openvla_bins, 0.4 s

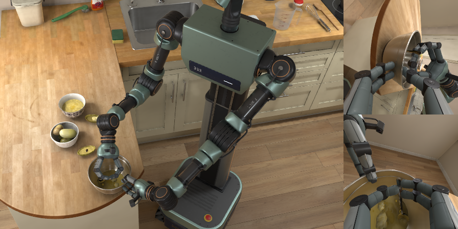R -254 263 1613, 2 99 -11, -90 -3 -44, 2, tips 0 -12 130, 12 8 130, -12 7 130. L -187 275 1619, -71 -12 69, -33 -81 -48, 12, tips 0 9 145, 12 -21 146, -12 -21 146. Camera 1495, 5 -66 -75

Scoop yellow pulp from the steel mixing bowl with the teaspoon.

118 127 129 131 162 159 0 128 128 128 128 128 128 128 128 128 128 128 128 128 128 128 0 128 128 128 128 128 128 128 128 128
